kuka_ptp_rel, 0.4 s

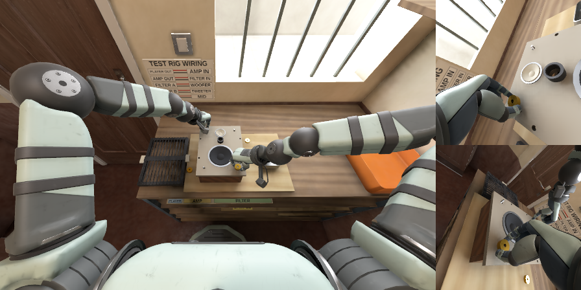R joints 129 39 42 136 23 12 -62, 380 -80 124, 0 0 -100, 55 83 0, 10, tips 14 24 104, 13 58 105, 5 37 55, -8 35 49. L joints 124 12 36 95 20 1 -35, 575 57 124, 0 1 -100, -87 49 1, 10, tips 14 -23 104, 13 -55 105, 6 -36 55, -8 -34 50. Torso joints 754. Base. Head 0 55. Camera 126 -1 637, 57 0 -82, 0 -100 0

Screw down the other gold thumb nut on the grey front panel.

R: PTP_REL {A1 5.23, A2 -20.26, A3 1.88, A4 5.29, A5 15.44, A6 15.21, A7 55.45}
R: GRIP(0.0)
R: SET_thumb({thumb_x -0.3, thumb_y -0.1, thumb_z 0.2})
R: SET_index({index_x -0.1, index_y 0.3, index_z 0.1})
L: PTP_REL {A1 -4.04, A2 1.50, A3 -4.50, A4 -11.68, A5 -16.58, A6 -23.82, A7 -27.56}
L: GRIP(0.0)
L: SET_middle({middle_x 0.0, middle_y -1.0, middle_z -0.3})
L: SET_ring({ring_x 0.0, ring_y -1.0, ring_z -0.6})
